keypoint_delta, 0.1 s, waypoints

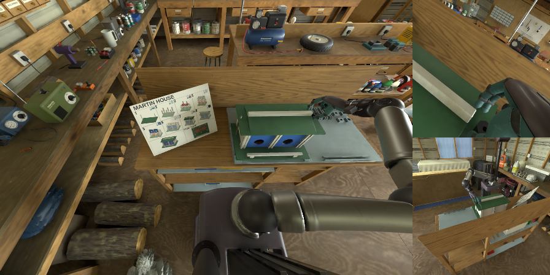R 542 510 499, -23 95 20, -22 -26 94, 38, tips 15 19 124, 24 72 125, 6 72 125, -10 40 66, -21 39 59. Base. Head 0 56. Camera 728, 0 83 56, 100 0 0

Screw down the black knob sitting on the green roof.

R493500524499499503501501495t499502500i500500500m500500500r500501499l499500499 B500500500 E498500
